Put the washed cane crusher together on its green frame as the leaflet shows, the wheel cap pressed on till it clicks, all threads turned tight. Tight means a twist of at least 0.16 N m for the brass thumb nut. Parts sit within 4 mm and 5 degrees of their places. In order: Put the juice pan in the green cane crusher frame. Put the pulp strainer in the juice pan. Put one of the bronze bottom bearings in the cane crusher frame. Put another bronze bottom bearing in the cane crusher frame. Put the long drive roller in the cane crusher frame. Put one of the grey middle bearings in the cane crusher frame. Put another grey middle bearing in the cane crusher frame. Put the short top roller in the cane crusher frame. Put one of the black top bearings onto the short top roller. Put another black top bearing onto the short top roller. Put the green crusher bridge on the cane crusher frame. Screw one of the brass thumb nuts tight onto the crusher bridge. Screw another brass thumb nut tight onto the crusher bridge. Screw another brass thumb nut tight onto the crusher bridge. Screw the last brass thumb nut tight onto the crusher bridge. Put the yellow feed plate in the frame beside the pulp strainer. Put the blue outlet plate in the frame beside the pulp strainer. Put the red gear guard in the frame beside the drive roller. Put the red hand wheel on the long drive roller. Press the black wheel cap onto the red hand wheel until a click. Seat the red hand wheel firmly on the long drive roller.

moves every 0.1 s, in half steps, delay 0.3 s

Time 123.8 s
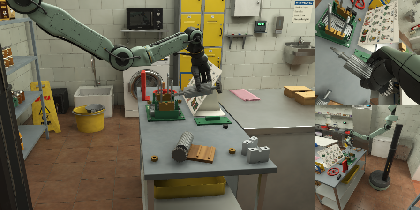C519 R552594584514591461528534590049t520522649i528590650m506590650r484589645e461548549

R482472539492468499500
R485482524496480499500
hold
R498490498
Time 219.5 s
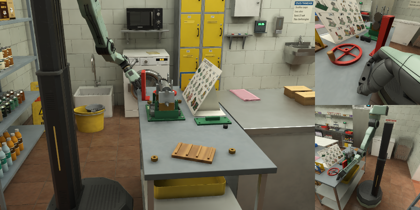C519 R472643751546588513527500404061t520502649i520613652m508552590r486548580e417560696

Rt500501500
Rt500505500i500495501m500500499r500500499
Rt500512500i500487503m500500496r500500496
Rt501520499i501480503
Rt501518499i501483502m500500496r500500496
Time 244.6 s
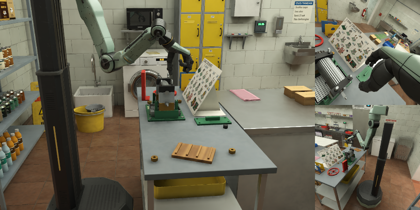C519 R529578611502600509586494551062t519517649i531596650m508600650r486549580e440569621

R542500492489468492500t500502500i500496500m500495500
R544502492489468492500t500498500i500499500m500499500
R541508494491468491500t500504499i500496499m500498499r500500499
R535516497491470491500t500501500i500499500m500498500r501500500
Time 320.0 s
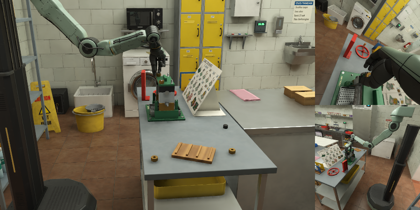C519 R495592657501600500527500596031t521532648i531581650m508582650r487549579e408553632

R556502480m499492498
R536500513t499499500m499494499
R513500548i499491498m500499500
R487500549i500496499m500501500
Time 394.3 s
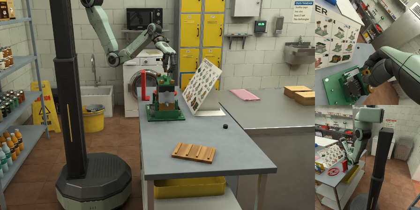C519 R515588661496599484562490422019t518535649i532572650m507574649r486552567e430583719

R498516500
hold
hold
Rt505514497i497489497m501494498
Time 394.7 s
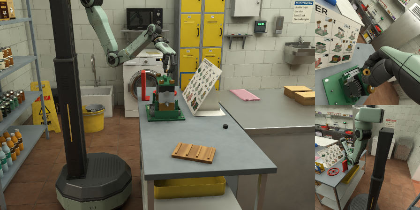C519 R515589660496599484562490422019t518535649i532573650m507574649r486552567e430583719

Rt504510498i498492498m500495499
R500508502t501503499i499497499m500498499
R500506502502500500500t500499500i501500500m499500500
R502504502511500498500m500501500
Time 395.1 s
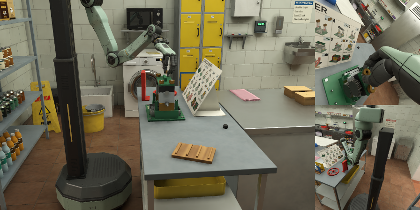C519 R515590660496599484562490422019t518536649i531573650m508575650r486552567e429583719

R503502505521500496500t500499500i500501500m500501500
R506506522524500495500t500499500
R505508534520500494500t500497500i500503500m500501499
R488508516t501495500i500507500m500499498r500498503
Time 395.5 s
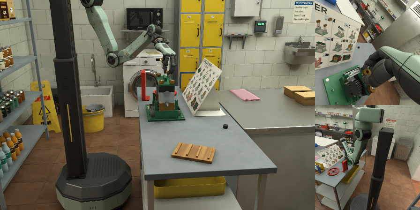C519 R515590660497599489562493422022t518534649i532574651m507578651r486552567e430582717

R466504487t501497500i499506500m500496497r500497507
R451502471t501499500i499504499m500492496r500497508
R456500468m500489496r500499507
R492500460t501500500i498493498m500492497r500500505
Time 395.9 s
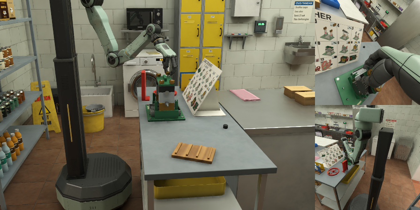C519 R516591664500600500562499422032t518532649i532578651m508589652r487551568e430583717

R535500460i498490499m500499501
R546500483r500500502
R536502512i500499500m500502502
R532500523t504504500i500501500
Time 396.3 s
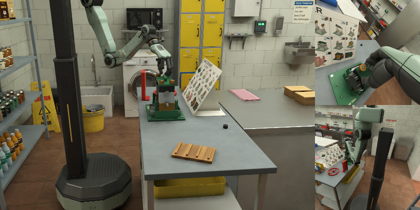C519 R511591656500600501562500422031t519530649i531582650m508579648r487549578e430582713

R531500527t509508500m500501500
R511502543t510512499
R484502554t507512499i500501500
R464500525t501503499
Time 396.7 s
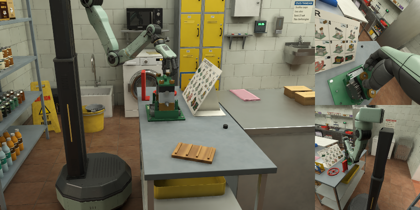C519 R518591657500600501562501422040t514522649i531580650m508581650r487549579e433580713

R456498487t498498500
R449500469m499492498
R454502466m499487497
R490502459i498493499m500490497
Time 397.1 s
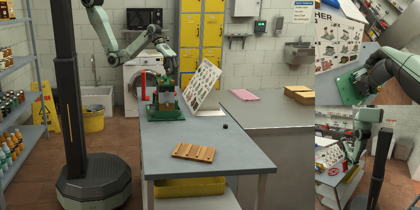C519 R515591664501600499562499422033t522534648i531581650m509591652r487549579e428583717

R533502460i498489499m500498500
R545500481m500502501
R537502510i500499500m500503501
R532500521i500502500
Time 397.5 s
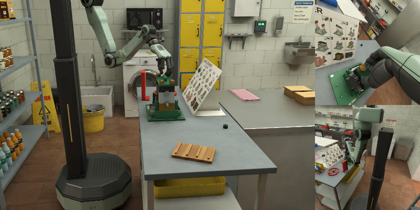C519 R510592657501600500562500422031t520531648i531584650m508579649r487549579e427583715

R531500527t508508500
R511502543t510511500
R484502554t507512499
R466502525t501503499
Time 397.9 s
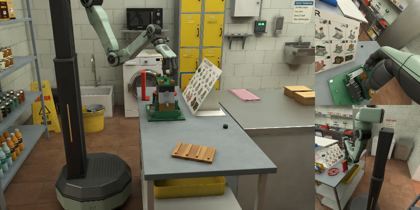C519 R518591657500600500562501422040t514522649i530581650m508581650r487549579e433580713

R458498487t498499500
R449500469t497497500m499492498
R454502466m499488497
R490504459i498493499m499489497
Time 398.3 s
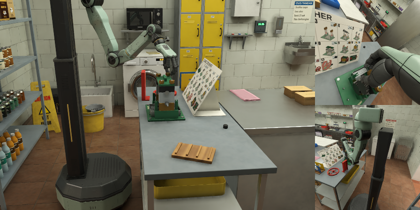C519 R516591664501600499562499422033t522533648i530582650m509590652r487549579e428583717

R531504458i498489498m500498499
R543500480m500502501
R537500510i500499500
R534500522i501502501
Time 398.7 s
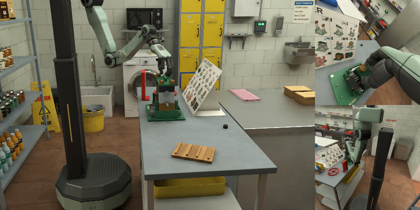C519 R511592656500600500562500422030t519531648i531583650m508578649r487549579e429582713

R531500527t509507500
R511500545t511512500i500501500
R484502556t508513499
R464502525t501503500
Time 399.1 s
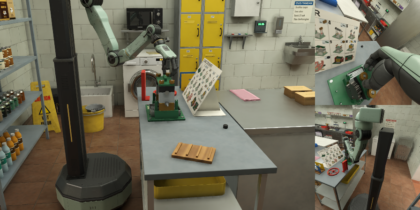C519 R517592656500600500562501422040t512522649i531580650m508581650r487549579e432581713

R456498485t498499500
R450502467t497497500m499492498
R454502466m499487497
R490502459i498493499m499489497
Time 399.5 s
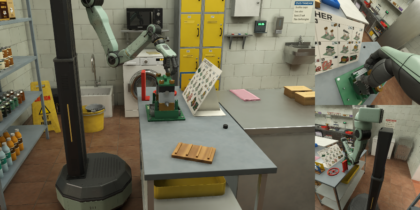C519 R517592665501600499562499422032t523534649i531581650m509589652r487549579e429583717

R530504457i498489498m500498499
R533500468i499495499m500502500
R517500487i500500501
Ri500502501m500502501
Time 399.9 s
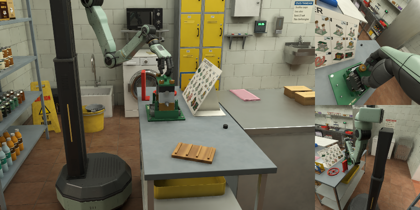C519 R510592657501600500562500422031t520531649i531584650m508579649r487549579e427583715

hold
R502500502t503506499
R512500511t503506500
R524500521t503507500
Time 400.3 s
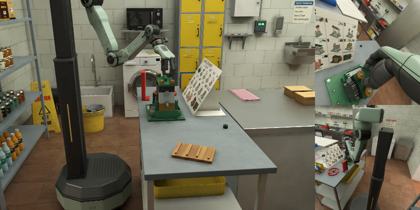C519 R514592653500600500562500422035t517527649i530581650m508581649r487549579e431581712

R534500524t506507500
R535500526t510509499
R513502544t512514499
R484502554t508514498
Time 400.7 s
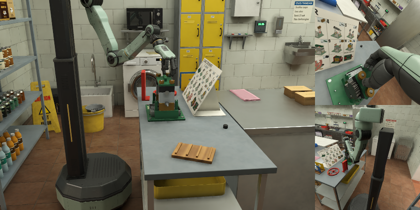C519 R516592656500600500562500421038t512525649i530582650m508581650r487549579e432581713

R464502525t501502499
R456498485t497496500
R450500467t496495501m499492498
R456502468t497496501m499488497
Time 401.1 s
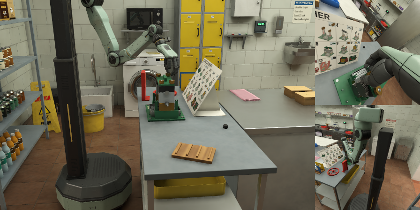C519 R518592664500600500562500422027t523536648i530582650m508583650r487549579e431582717

R492502461i498492498m500490496
R531502458i498489498m500498499
R543500480m500502501
R537502510i501500500
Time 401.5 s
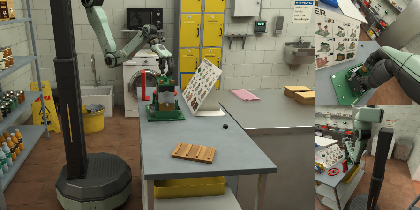C519 R509592658501600500562500422034t520531649i531588651m508580650r487549579e427583715

R534500522
R531500527t508507499
R511502543t510512499
R484502554t507512498
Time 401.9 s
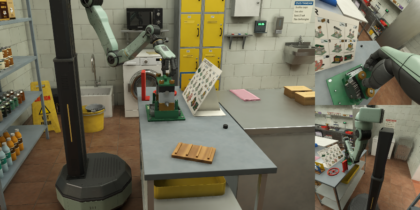C519 R517592656500600500562501421038t512523649i531580649m508581650r487549579e432581713

R464502525t501503500
R456498487t498499500
R450500467t498497501m499492498
R454502466i499501500m499487496
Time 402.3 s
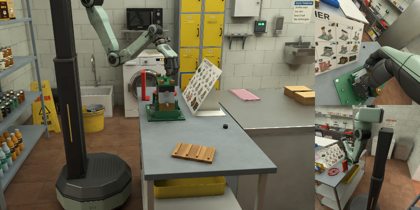C519 R518592664500600500562500421030t522533648i531581650m508583650r487549579e431582717

R490504459t499499500i497494499m499489496
R531502460i497490499m500498500
R545498481m500502501
R537500510i500499500m500503501
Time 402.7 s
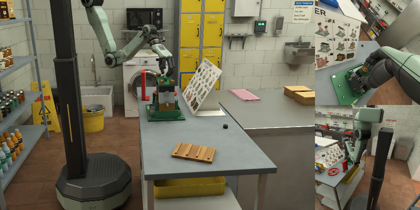C519 R510592659501600500562499422035t520531649i533590651m508581650r487549579e426584716

R532500521i501501500
R531502527t508507500
R511502543t510511499i500501500
R484502554t508512499
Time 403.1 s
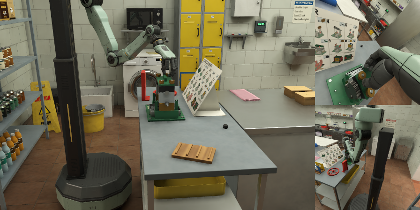C519 R516592656500600500562501421038t512524649i530580650m508581649r487549579e432581713

R466502525t502503500
R458498487t498499500
R450500467t497497500
R454502466t498498500m499488497
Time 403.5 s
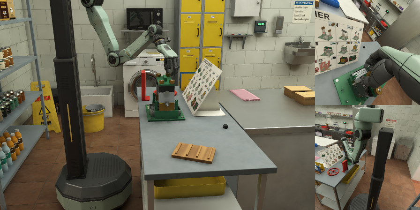C519 R518592664500600500562500421031t522533648i531581650m508583650r487549579e431582717

R487504456i498495499m499488497
R528502455i497489498m500497499
R543498481i499495499m500501501
R537500510i500499500m500503501
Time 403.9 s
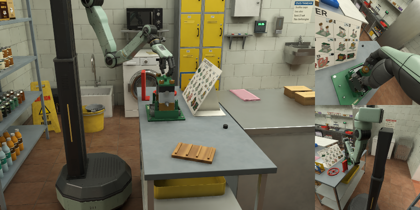C519 R511592660501600500563499422036t520531648i533590651m508583650r487549579e426584716

R534500522i500501501
R533500527t509506500
R514500550t515508500i500501500
R491500563t518512500
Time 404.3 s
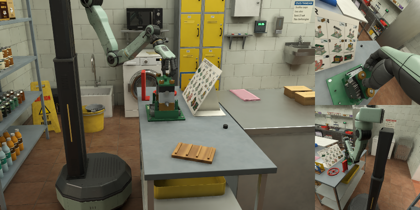C519 R516592655500600500562501421035t512526648i530580649m508580650r487549579e431581713

R469502530t505505500
R456500485t498500500
R447502462t496498500m499492498
R450502465t497498500m498487497
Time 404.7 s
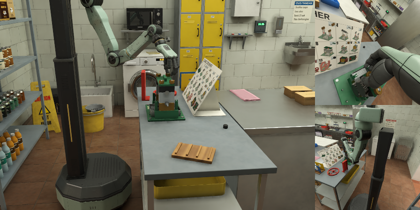C519 R518592664500600500562500422032t522532648i530581650m508584650r487549579e431582717

R488504479i498495499m499488497
R530506494i497489498m500497499
R536504504i499490499m501502501
hold
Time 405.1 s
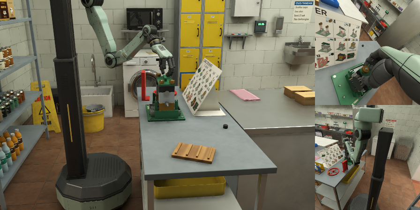C519 R510592659501600500562500422035t520531648i532590651m508580649r487549579e426584716

Ri500500501
Ri500502500m500501500
Ri500503500
hold
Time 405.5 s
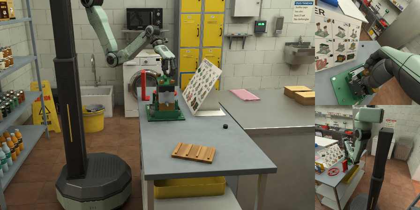C519 R515593659500600500562500421029t520531648i530578650m508581650r487549579e429582715

R502500500500482500500
R502500500500450500500
R498500500500426500500
R498500498500420498500
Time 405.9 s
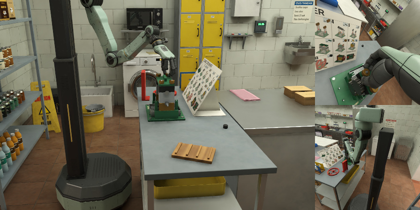C519 R515593659500600500562500421031t520531648i530581650m508582650r487549579e429582715

R498500498502420498500
R500500500502430498500
R502498500500462498500
hold
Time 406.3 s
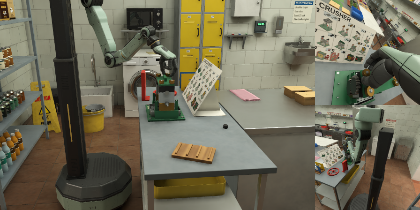C519 R515593659500600500594500466031t520531648i530582650m508582650r487549579e427581708

hold
hold
hold
Rt500502500i500498500m500497500
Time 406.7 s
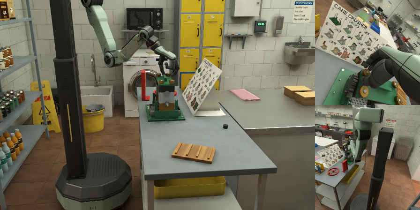C519 R515593659500600500599500490031t520531648i530582650m508582650r487549579e428580705

Rt500504500i500495500m500495500
Rt500504500m500495500
Rt500504500i500495500m500495500
Rt500499500i500495500m500495500
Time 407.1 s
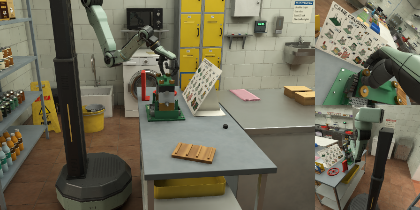C519 R515593659500600500599500489029t520532648i530581650m508580650r487549579e428580705

Ri500495500m500500499
R500500500t500505499i500499499m500498499
Rt502520495i499494498m499492497r500500498
Rt502527491i498490496m499488495r500500496
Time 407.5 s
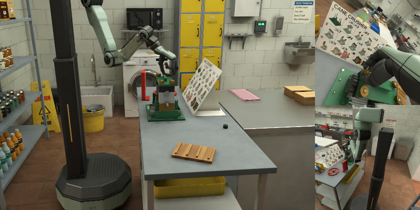C519 R515593659501600500599499489023t520534649i530576650m508576650r487549579e428580705

Rt502525492
Ri498488496m499488495r500500497
Rr500500497
Rr500500497
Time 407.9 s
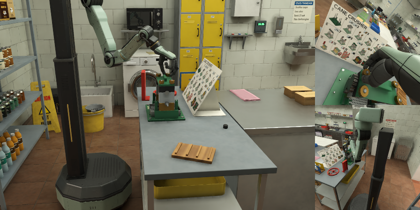C519 R515593659500600500599500489019t520536648i530575650m508575650r487549577e428580705

Rt503526491m500488495r500501497
Rt503529489i498486495m500486494r500501497
R500498500500512500500t504534487i498484494m500484493r500501497
R500500500500544500500t503531489i498486495m500485494r500501497
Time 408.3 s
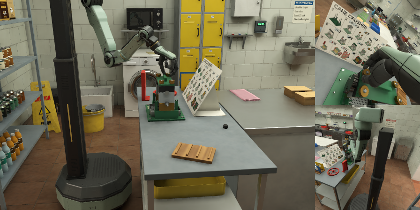C519 R515593659500600500599500489019t519536648i530574650m507574649r487549572e428580705

R502500500500564500500t504534487i498484495m499483493
R500498500500546500500t507534487r500501498
Ri497487495r500501499
Rt511534487m499481491
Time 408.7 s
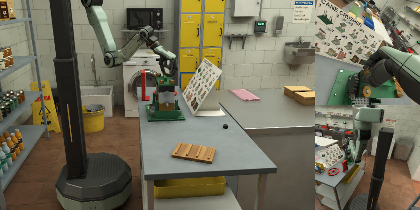C519 R515593659501600501593500463018t515536648i531572649m509575650r487550569e427582710

hold
R498500498500504502500t512534487
R498500498500512502500
R498500498500520500500
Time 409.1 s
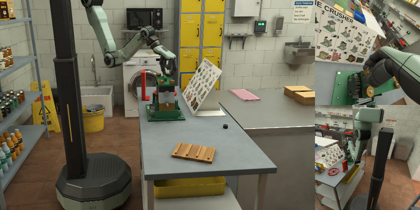C519 R515593660501600500590499457018t515536648i530572649m508575650r487551568e427582711

R498500498500522500500
R498500498500524502500t512535486i498486495
R498500498500526502500
R498500498500524500500
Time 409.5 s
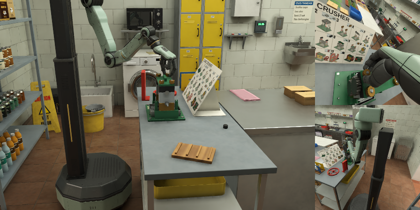C519 R515593659501600500586500448018t515536648i530572649m508575650r487551568e427582711

R498500498500524500500t513535486
R500500498500526500500
R500500498500526500500
R500500498500524502500t515534486i496486494
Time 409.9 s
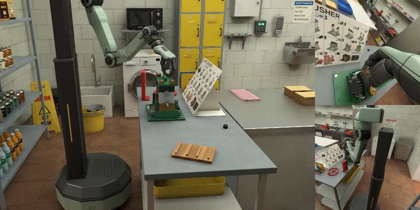C519 R515593659500600500576500435018t515537648i532572649m508575650r487551568e427583713

R498500498500524502500
R499500496500526500500
R497498495500526500500
R497498495500526502500
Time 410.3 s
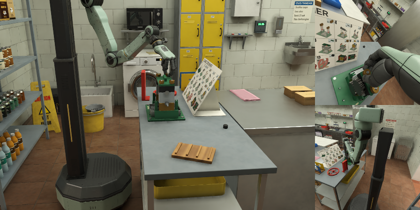C519 R515593660500600500562500421017t519537648i532570649m508576650r487551568e429582715

R497500495500526502500
R495500495500524500500t510533487i496489496m499479491
R491498494502516500500t503531488i497489497m499477490
Rt492522491i498490497m499480492
